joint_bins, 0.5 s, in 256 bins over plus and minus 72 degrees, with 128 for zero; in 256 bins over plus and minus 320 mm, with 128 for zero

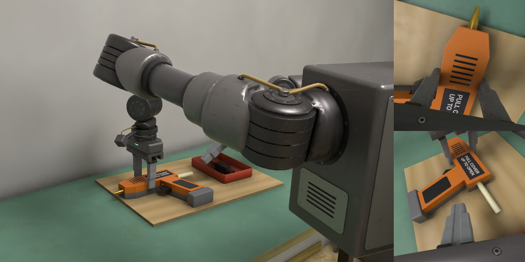R joints 84 9 -93 74 -39 15 -110, 592 115 91, 1 76 -64, 100 -1 0, 0. L joints 100 25 -118 72 -70 16 62, 616 287 42, 0 0 -100, 97 25 0, 54. Torso joints 659. Base. Camera -499 655 548, 87 -40 -30, -41 -91 3

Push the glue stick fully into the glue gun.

128 129 128 130 128 127 129 0 131 131 130 133 126 128 129 102 128 128 128 128
